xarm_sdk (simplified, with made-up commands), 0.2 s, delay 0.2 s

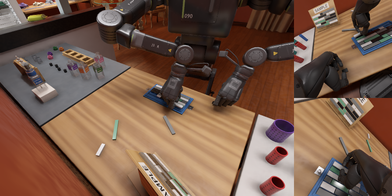R 352 7 22, -20 3 -98, 96 -19 -20, 3, tips 18 33 106, 19 58 109, 6 44 65, -10 41 58, -22 41 52. L 255 172 16, -17 -23 -96, -98 16 13, 10, tips 17 -29 107, 18 -65 108, 7 -44 74, -10 -40 66, -21 -39 60. Base. Camera 809 127 490, -64 -37 -67, -44 89 -6
right.set_servo_cartesian([352.3, 7.2, 21.9, -168.3, 0.5, 79.0])
right.set_gripper_position(24)
right.move_thumb(18.1, 33.3, 106.4)
right.move_index(18.9, 57.7, 108.6)
right.move_middle(6.2, 44.4, 64.6)
right.move_ring(-9.6, 41.5, 57.9)
right.move_little(-21.7, 41.1, 52.5)
left.set_servo_cartesian([255.2, 172.4, 16.1, 172.2, -14.7, -97.1])
left.set_gripper_position(89)
left.move_thumb(17.3, -29.1, 106.6)
left.move_index(17.8, -64.9, 108.1)
left.move_middle(6.6, -43.5, 74.3)
left.move_ring(-9.6, -39.9, 65.7)
left.move_little(-21.2, -39.0, 59.7)
base.move(0.0, 0.0, 0.0)

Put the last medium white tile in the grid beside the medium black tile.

right.set_servo_cartesian([351.7, 5.1, 22.1, -168.3, 0.6, 78.9])
right.set_gripper_position(0)
right.move_thumb(18.1, 36.3, 104.4)
right.move_index(19.6, 53.2, 106.0)
right.move_middle(6.3, 44.5, 64.6)
right.move_ring(-9.7, 40.9, 58.4)
right.move_little(-21.1, 40.2, 53.1)
left.set_servo_cartesian([255.7, 170.1, 16.3, 172.2, -14.7, -97.1])
left.move_thumb(17.3, -28.9, 106.6)
left.move_index(17.8, -65.0, 108.1)
left.move_middle(6.6, -43.6, 73.7)
left.move_ring(-9.6, -39.7, 65.4)
left.move_little(-21.4, -39.5, 59.5)
base.move(-0.1, -0.1, 0.0)
